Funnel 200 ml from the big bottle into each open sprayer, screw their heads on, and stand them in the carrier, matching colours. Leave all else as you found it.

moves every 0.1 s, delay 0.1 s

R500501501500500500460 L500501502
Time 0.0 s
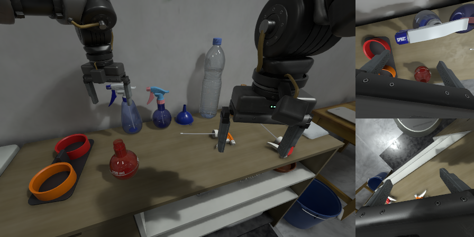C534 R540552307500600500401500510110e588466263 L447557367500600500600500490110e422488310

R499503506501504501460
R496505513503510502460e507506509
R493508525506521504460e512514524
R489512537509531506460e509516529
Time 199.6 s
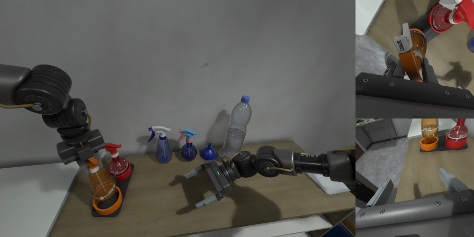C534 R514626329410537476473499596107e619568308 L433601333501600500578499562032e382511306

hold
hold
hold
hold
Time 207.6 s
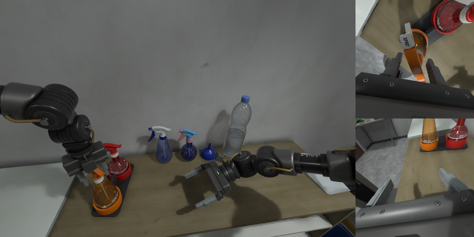C534 R514626329410537476473499596107e619568308 L433607332501600501579498562056e381516309

L499464497e496474480
L499465491
L498466484
L497473479
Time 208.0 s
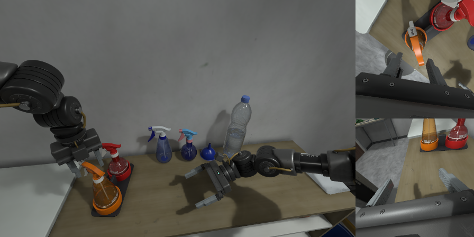C534 R514626330410537476473499596107e619568308 L432592327501600502578498562056e379508302

L498481480
L499489486
L500496494
hold
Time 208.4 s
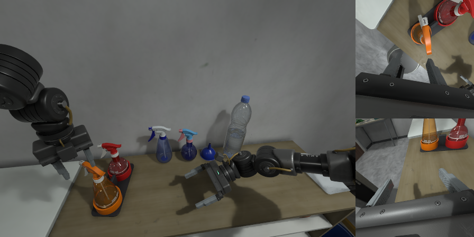C534 R514626330410537476473499596107e619568308 L432588322501600502578498562056e377505297

L500502502
hold
hold
hold
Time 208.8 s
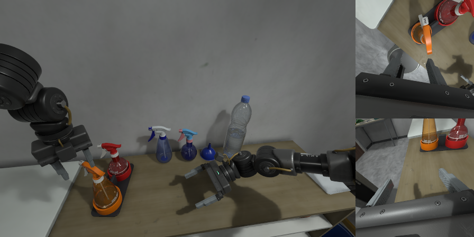C534 R514626330410537476473499596107e619568308 L432588322501600501578498562056e377505297

hold
hold
hold
hold
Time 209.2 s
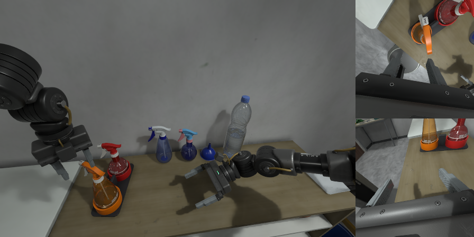C534 R514626330410537476473499596107e619568308 L432588322501600501578498562056e377505297

hold
hold
hold
hold
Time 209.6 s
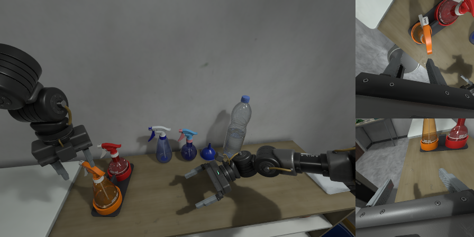C534 R514626330410537476473499596107e619568308 L432588322501600501578498562056e377505297

hold
hold
hold
hold
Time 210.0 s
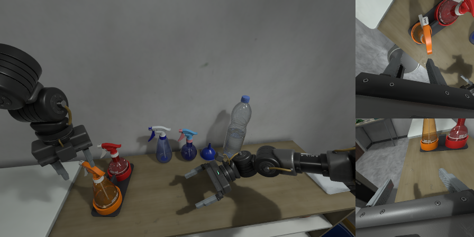C534 R514626330410537476473499596107e619568308 L432588322501600501578498562056e377505297

hold
hold
hold
hold
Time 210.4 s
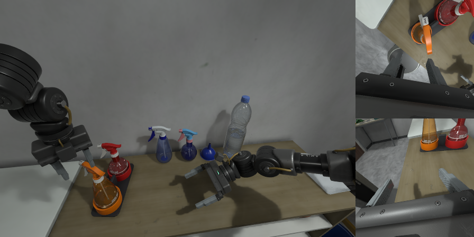C534 R514626330410537476473499596107e619568308 L432588322501600501578498562056e377505297

hold
hold
hold
hold
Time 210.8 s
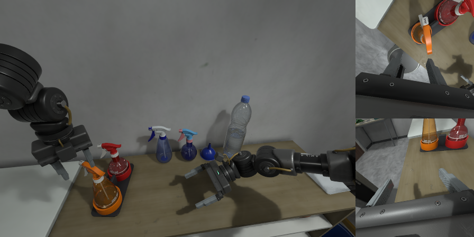C534 R514626330410537476473499596107e619568308 L432588322501600501578498562056e377505297

hold
hold
hold
hold
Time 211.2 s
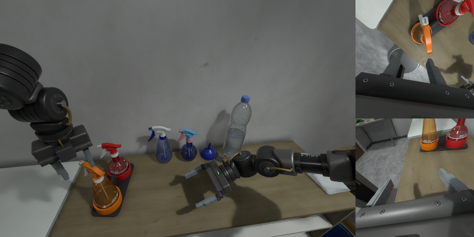C534 R514626330410537476473499596107e619568308 L432588322501600501578498562056e377505297

hold
hold
hold
hold
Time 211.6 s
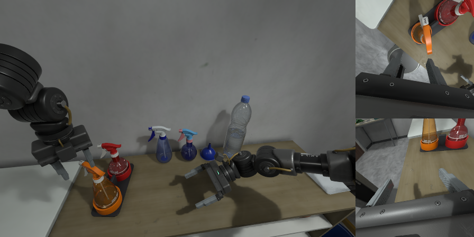C534 R514626330410537476473499596107e619568308 L432588322501600501578498562056e377505297

hold
hold
hold
hold
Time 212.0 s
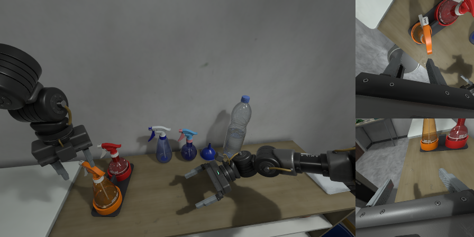C534 R514626330410537476473499596107e619568308 L432588322501600501578498562056e377505297

hold
hold
hold
hold
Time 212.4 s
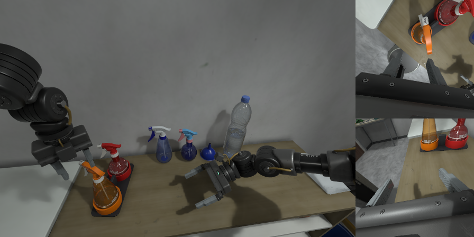C534 R514626330410537476473499596107e619568308 L432588322501600501578498562056e377505297

hold
hold
hold
hold
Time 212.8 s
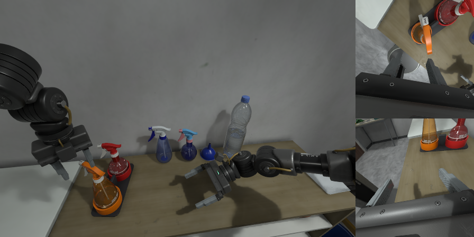C534 R514626330410537476473499596107e619568308 L432588322501600501578498562056e377505297

hold
hold
hold
hold
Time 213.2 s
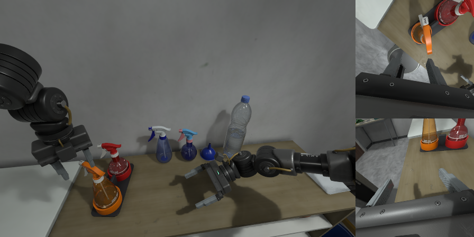C534 R514626330410537476473499596107e619568308 L432588322501600501578498562056e377505297

hold
hold
hold
hold
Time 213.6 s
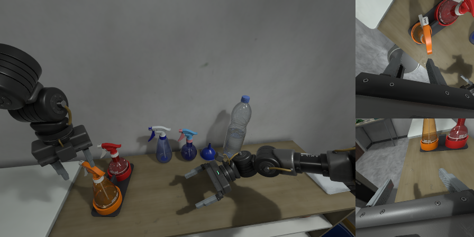C534 R514626330410537476473499596107e619568308 L432588322501600501578498562056e377505297

hold
hold
hold
hold
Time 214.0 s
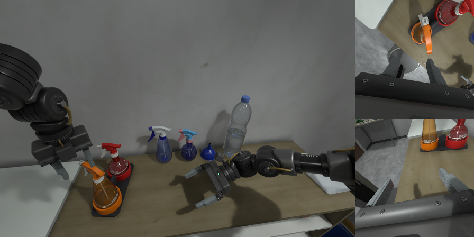C534 R514626330410537476473499596107e619568308 L432588322501600501578498562056e377505297

hold
hold
hold
hold
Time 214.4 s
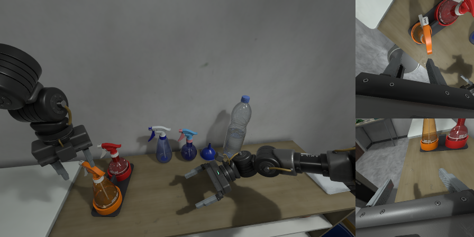C534 R514626330410537476473499596107e619568308 L432588322501600501578498562056e377505297

hold
hold
hold
hold
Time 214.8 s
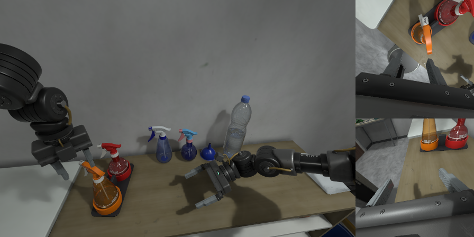C534 R514626330410537476473499596107e619568308 L432588322501600501578498562056e377505297

hold
hold
hold
hold
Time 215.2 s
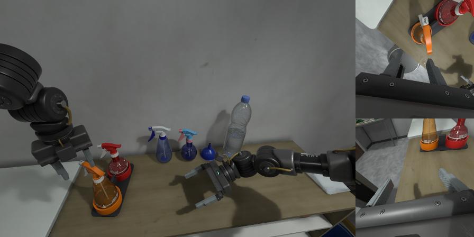C534 R514626330410537476473499596107e619568308 L432588322501600501578498562056e377505297

hold
hold
hold
hold
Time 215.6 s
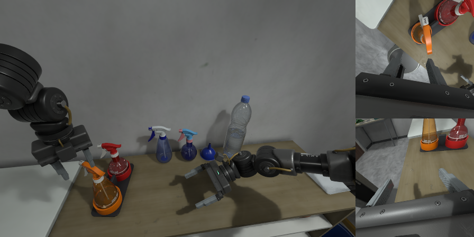C534 R514626330410537476473499596107e619568308 L432588322501600501578498562056e377505297

hold
hold
hold
hold
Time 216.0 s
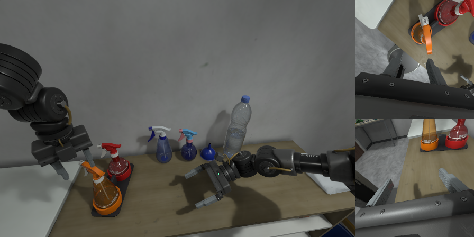C534 R514626330410537476473499596107e619568308 L432588322501600501578498562056e377505297

hold
hold
hold
hold
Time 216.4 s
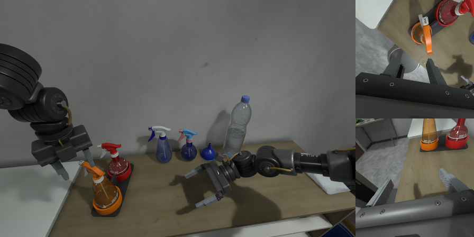C534 R514626330410537476473499596107e619568308 L432588322501600501578498562056e377505297

hold
hold
hold
hold
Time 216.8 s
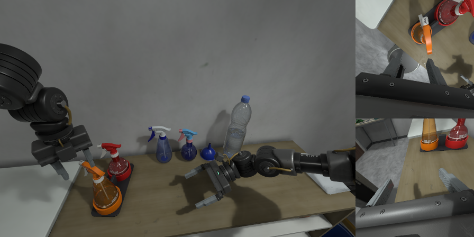C534 R514626330410537476473499596107e619568308 L432588322501600501578498562056e377505297

hold
hold
hold
hold
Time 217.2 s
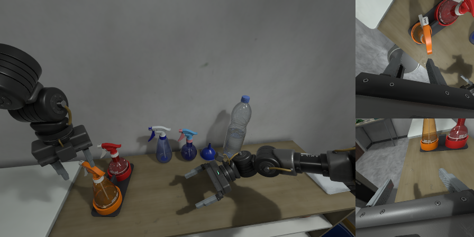C534 R514626330410537476473499596107e619568308 L432588322501600501578498562056e377505297

hold
hold
hold
hold
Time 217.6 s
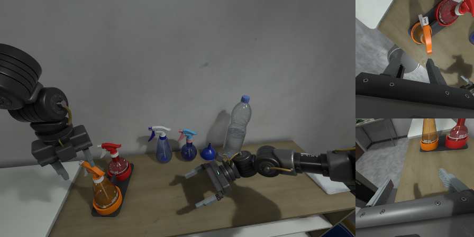C534 R514626330410537476473499596107e619568308 L432588322501600501578498562056e377505297

hold
hold
hold
hold
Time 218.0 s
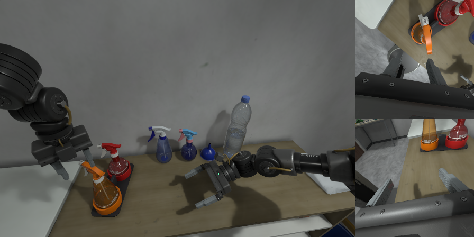C534 R514626330410537476473499596107e619568308 L432588322501600501578498562056e377505297

hold
hold
hold
hold
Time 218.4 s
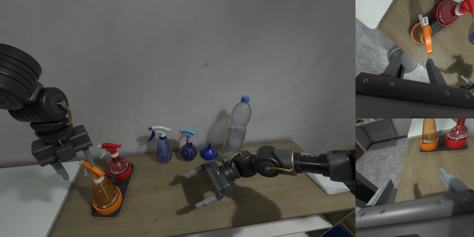C534 R514626330410537476473499596107e619568308 L432588322501600501578498562056e377505297

done
